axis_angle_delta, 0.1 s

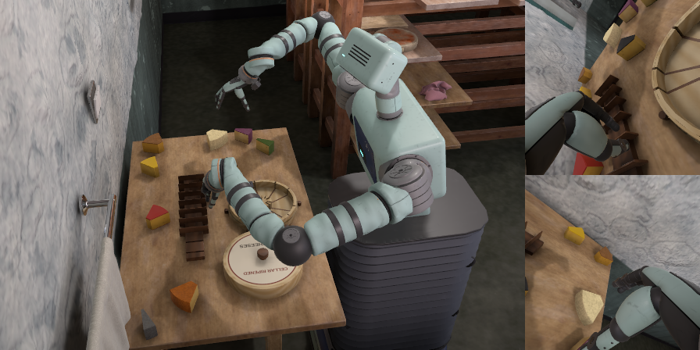R 463 -367 196, 0 0 -100, 94 -34 0, 81, tips 13 -10 103, 18 89 104, 3 90 105. L 568 -34 87, 19 3 -98, -27 96 -3, 7, tips 12 -25 105, 13 -53 106, 6 -37 61. Base. Camera 550 1127 1098, -9 -78 -62, -99 13 -2

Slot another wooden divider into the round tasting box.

right position: 0.0 0.0 0.0
left position: 4.4 -1.1 -0.1; rotation: 0.14 -0.37 -0.92 12.5; gripper: 0.7; thumb: 0.0 0.0 0.0; index: 0.0 -0.1 -0.1; middle: -0.1 0.0 0.1
base: 0.0 0.0 0.0
